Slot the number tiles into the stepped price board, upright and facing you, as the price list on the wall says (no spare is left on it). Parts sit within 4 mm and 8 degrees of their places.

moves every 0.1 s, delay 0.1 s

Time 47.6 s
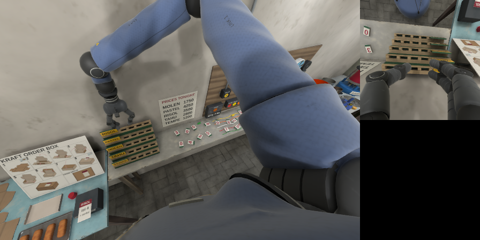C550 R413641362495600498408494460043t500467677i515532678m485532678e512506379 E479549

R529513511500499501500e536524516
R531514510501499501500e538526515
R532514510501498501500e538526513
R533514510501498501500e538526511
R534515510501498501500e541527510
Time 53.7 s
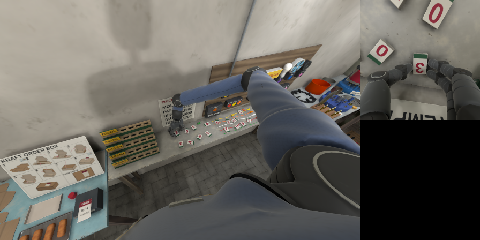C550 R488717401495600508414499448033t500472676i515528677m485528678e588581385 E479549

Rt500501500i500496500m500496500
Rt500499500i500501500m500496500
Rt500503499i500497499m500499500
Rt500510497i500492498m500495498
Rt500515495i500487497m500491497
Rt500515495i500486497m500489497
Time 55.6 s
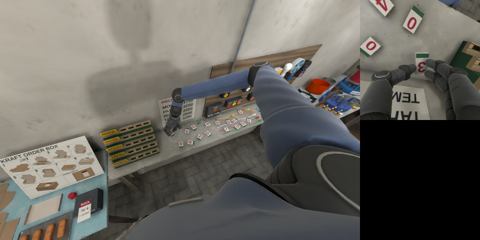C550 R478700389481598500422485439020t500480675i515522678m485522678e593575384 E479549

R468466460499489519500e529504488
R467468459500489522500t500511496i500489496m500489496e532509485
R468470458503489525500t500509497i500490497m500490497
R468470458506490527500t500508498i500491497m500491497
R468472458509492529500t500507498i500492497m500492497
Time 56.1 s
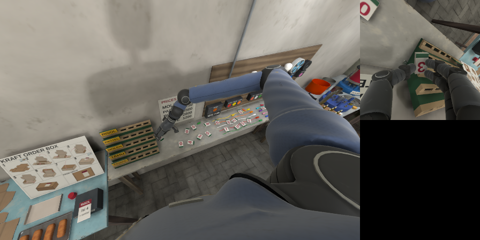C550 R460682368449586493445461426020t500479676i515522678m485522678e607577378 E479549

R468475460511494530500t500506498i500493497e535536471
R470478464513496530500t500505498i500494497m500493497e530539471
R472480467514498528500t500504499i500495498m500494498
R476484473515502526500
R479487478515504524500t500507498i500494498m500493498
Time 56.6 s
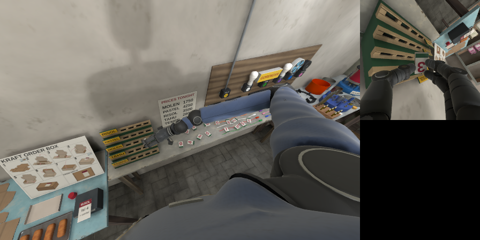C550 R442669349415552500475459413021t500478676i515521678m485522678e619596366 E479549

R481490483515507522500
R481492486515509520500t500508497i500493498
R481494488515511519500
R480494490515514518500t500507498e475566468
R479495492515517517500t500506498e466569465
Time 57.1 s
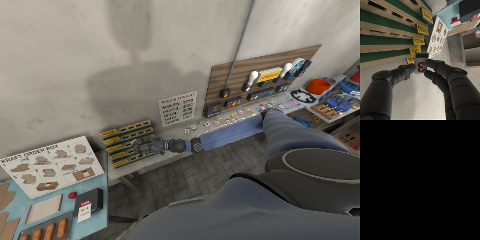C550 R431662341403516519477474406020t500479676i515522678m485522678e617625353 E479549

R478495494515519515500i500493498e458571460
R478496497513522513500e451571455
R478496500511524511500e444568452
R478496504509525508500i500494498e440561451
R478496508507525506500t500505498e438553453
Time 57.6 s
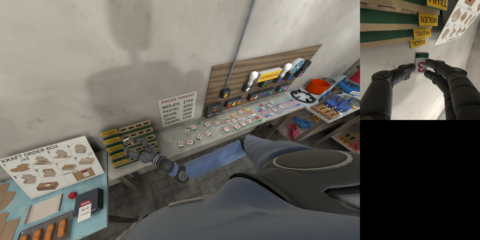C550 R421658340415485550452488413021t500478676i515521678m485522678e594659334 E479549

R478496512505525504500m500494497e435545454
R477497516502524502500t500505499e432537457
R476496519500524500500t500506498m500493497e429530459
R476496522498523499500t500508498i500493498m500492498e429526455
R476497526496522499500e433523446
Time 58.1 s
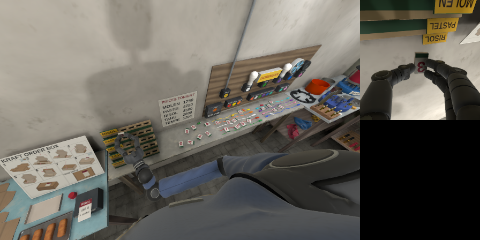C550 R410656349443475578421491439021t500478676i515521678m485521677e561680312 E479549

R479499527496518498500e444519445
R486501521497511498500t500507498m500492497e464513455
R492503514498506499500t500505498i500494498m500494497e481508469
R496503509t500504499i500495499m500494498e492504480
R498502504m500495498e497503488
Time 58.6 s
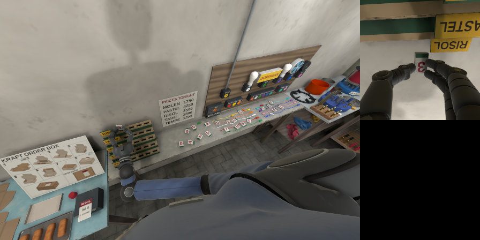C550 R402656362464480591408490462021t500478676i515521678m485522678e538689290 E479549

R499501501500500499500e500501495
Rt500504499i500496498
Ri500497498
Rt500503499i500497499m500496499
R499499498
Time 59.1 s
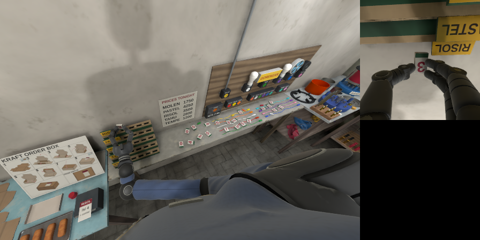C550 R401657363465481592408491463021t500478677i515521678m485522678e537689286 E479549

Rt500504499i500496499
hold
Rm500495499
R499499499
R499500501500500501500i500497499m500496499e501502494
R500501503500499502500t500503499e502503488
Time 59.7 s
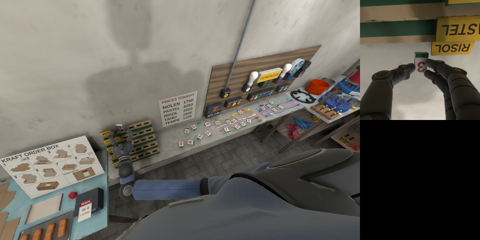C550 R401657363465481592408491463021t500478677i515521678m485521678e537689286 E479549

R500502503t500502499i500498499m500497499e502503487
R500502502499499502500m500498499e502502491
R501502503
R500502503t500504499i500497499m500497499
R500502503500500501500t500505499i500496499m500496499
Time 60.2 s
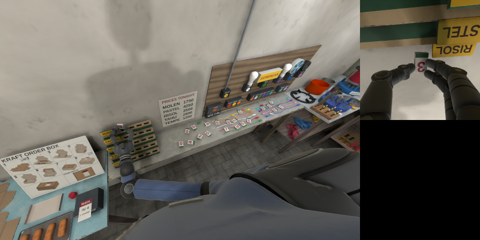C550 R402658365464481591409487462021t500477677i515521678m485522678e538691281 E479549

R500502502500499502500t500506498m500495498
R500501502499499502500
R500501503499500502500t500504499
R500501503500500502500
R500502502500499501500
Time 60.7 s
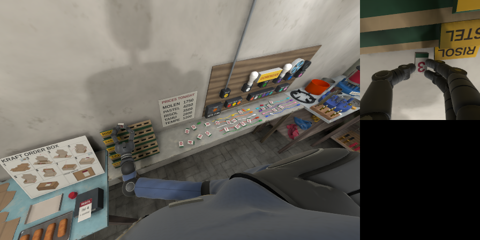C550 R402659367464481591409484461021t500478676i515522678m485522678e538691282 E479549

R499503502m500496499
R499503501500500500500t500504499
R499502499t500503499i500497499
R499502498
R499502498m500497499
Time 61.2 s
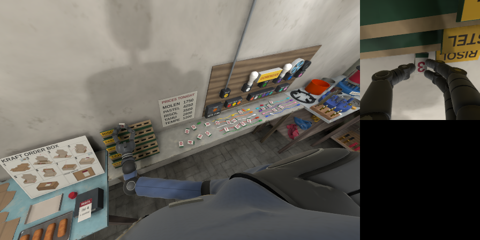C550 R402661369464480591410483461021t500478677i515521678m485522678e539691282 E479549

R499502499t500502499
R499501499i500498499
R500502499
R500503499t500504499i500497499m500496498
R499504499t500506499i500495499m500496499
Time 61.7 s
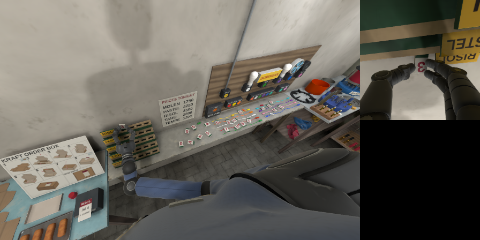C550 R402663369464480591410483461021t500478676i515521678m485521678e539691282 E479549

R499505499t500506498i500494498
R499504499t500504499i500494498
Rt500497500i500501499m500504500
R499499499t500489502i500509501m500509501
Rt500487501i500512501m500511501
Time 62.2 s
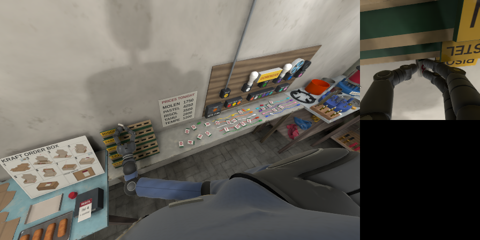C550 R402665369464480591410483461012t500483675i515517677m485518677e539691281 E479549

Ri500509501
Rt500495500
hold
Ri500503500
Ri500504501
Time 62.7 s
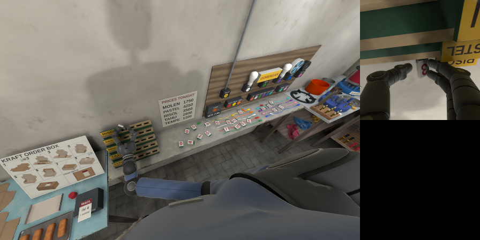C550 R402665369464480591410483461035t500470676i515526678m485529678e539691281 E479549

hold
Ri500505501
hold
Ri500505501
R499499497
R500498495i500506501
R503498492
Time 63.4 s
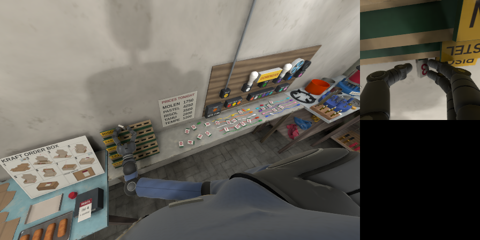C550 R402665368464480591410483461036t500470676i515528678m485529678e539691281 E479549

R508498490499500501500i500504501
R517500490497500501500t500497500i500504500m500503500
R529502493495500502500i500501500e528502496
R542505499493499503500i500499499
R552506506490499504500i500498500
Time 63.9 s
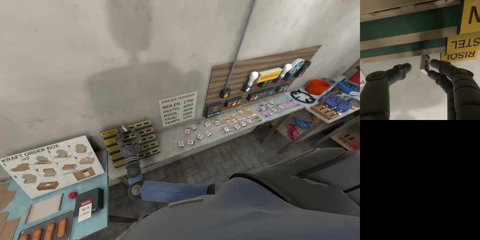C550 R411666365464485592410479461043t500467676i515534678m485531678e546692278 E479549

R558508511488499504500e556496499
R560510513488499504500e559493503
R561511515488500504500e561490504
R560511515487500504500e561486505
R559511514487499504500e564481508
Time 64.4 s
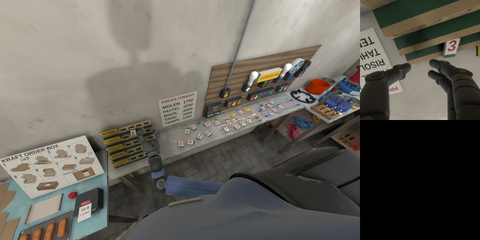C550 R443671372463503593413464466042t500467676i515532678m485532678e576689279 E479549

R559513515487500504500e566477511
R559513516487500504500e566472514
R557513516487500504500e566467516
R556512515487500503500e565462517
R554511515487501502500e561460512
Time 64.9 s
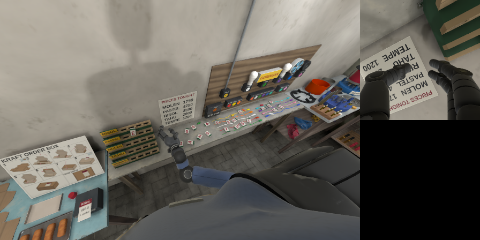C550 R474679381461523589417450476042t500467676i515532678m485532678e610676285 E479549

R552510514488501502500e559457510
R550509513489502502500e558451515
R550508513489502502500e557444521
R550509513488502502500
R549509513488502501500
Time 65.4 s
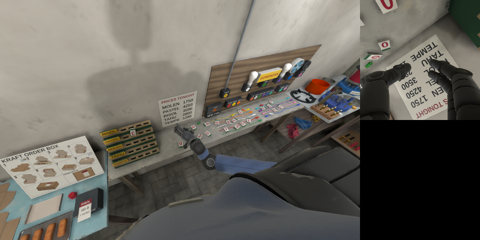C550 R501686388462540584418443490042t500467676i515532678m485532678e640652292 E479549

R550509512488503501500
R552509512488504501500
R553509512487504500500
R556509513487504500500
R559510514486505499500
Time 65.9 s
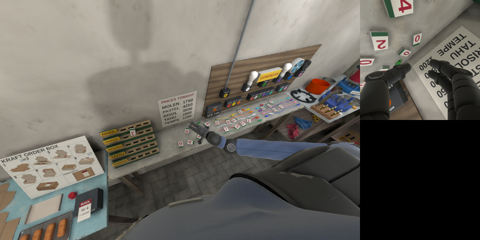C550 R529692396467557575419442508042t500467676i515532678m485532678e663618302 E479549

R560510514485506499500
R559508515484506499500
R560508515483507498500
R560508515482507497500
R560508515482508497500
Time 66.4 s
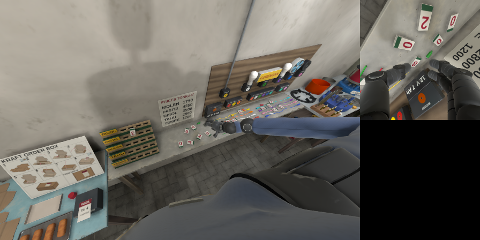C550 R561698404476576561421449533042t500467676i515532678m485532678e673583309 E479549

R560508514481509496500
R559508514481509496500
R559508514481510496500
R559508513480510496500
R559508513480511496500
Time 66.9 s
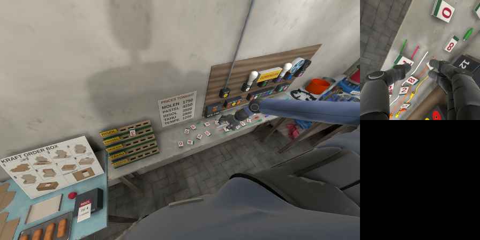C550 R595703411490593536426469559042t500467676i515532678m485532678e674573312 E479549

R559508513480511496500
R555509512481511497500e484534517
R546510510484509497500e482533519
R536510508488507497500
R521508504492504498500
